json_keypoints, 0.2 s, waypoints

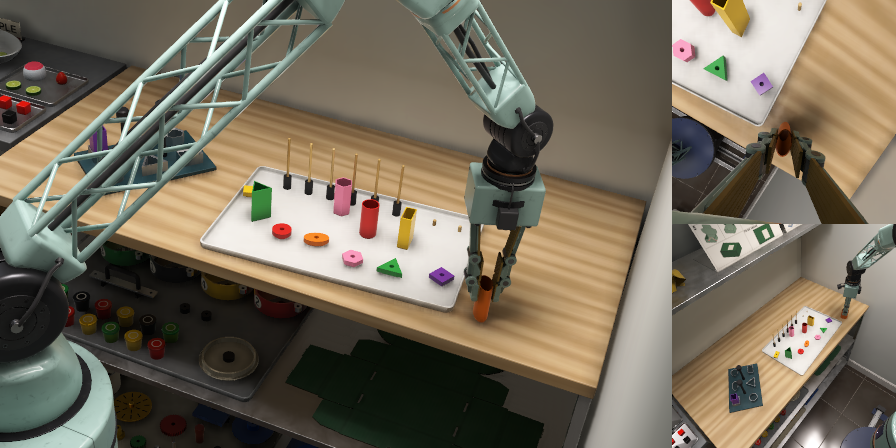R 675 -512 925, 0 0 -100, 41 -91 0, 26. Base. Camera -691 -732 1987, 76 29 -57, 40 -91 7
{"arm": {"points": [674.1, -511.6, 1045.2, 665.1, -491.3, 925.1, 684.0, -532.7, 925.3]}, "base": [0.0, 0.0, 0.000]}

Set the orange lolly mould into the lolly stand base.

{"arm": {"points": [677.2, -495.7, 1083.2, 673.5, -486.5, 963.1, 681.8, -505.9, 963.2]}, "base": [0.0, 0.1, 0.000]}
